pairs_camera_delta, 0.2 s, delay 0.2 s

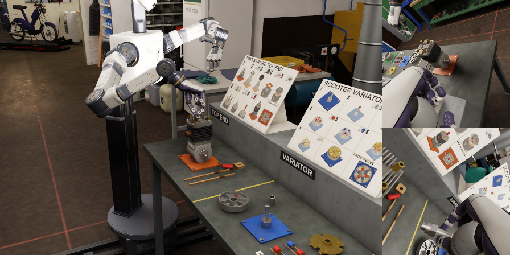R 28 -59 1505, 16 99 -1, 96 -15 24, 0, tips 16 37 124, 17 58 125, 6 45 63, -10 43 56, -22 42 50. L 109 -294 2030, 0 93 37, 36 -34 87, 15, tips 17 -26 106, 17 -68 107, 7 -43 74, -10 -40 66, -22 -40 59. Base. Camera 787, -1 -93 -36

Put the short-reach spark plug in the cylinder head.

R: position x=+3 y=-29 z=+67 rotation rx=-16.6 ry=-17.2 rz=-18.2 thumb thumb_x=+2 thumb_y=+16 thumb_z=-6 index index_x=+2 index_y=-16 index_z=-6 middle middle_x=+0 middle_y=+0 middle_z=+0 ring ring_x=-1 ring_y=+0 ring_z=+1 little little_x=+0 little_y=+0 little_z=+0 | L: position x=+0 y=+0 z=+0 grip=-1 thumb thumb_x=+0 thumb_y=+0 thumb_z=+0 index index_x=+0 index_y=+0 index_z=+0 middle middle_x=+0 middle_y=+0 middle_z=+0 ring ring_x=+0 ring_y=+0 ring_z=+0 little little_x=+0 little_y=+0 little_z=+0 | base forward=+0 left=+0 turn_left=+0.0
